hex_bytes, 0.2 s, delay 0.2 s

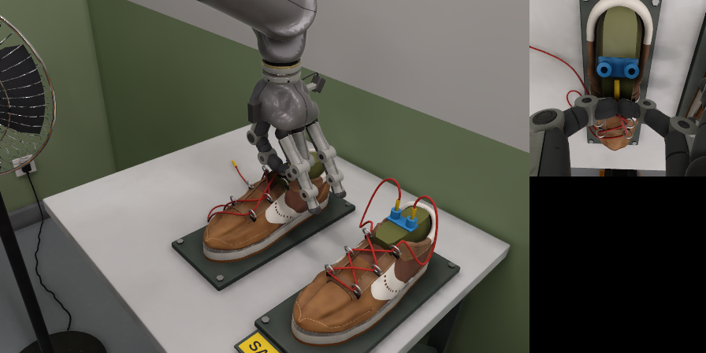R 40 432 696, 4 100 4, 67 0 -74, 0, tips 0 -12 158, 30 108 169, 0 7 160, -30 108 170. Camera 551, 1 54 84, 100 -3 0

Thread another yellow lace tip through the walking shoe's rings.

7617E37B27C37E57B5FF08008008008007EF8118007F37FC8007F380B
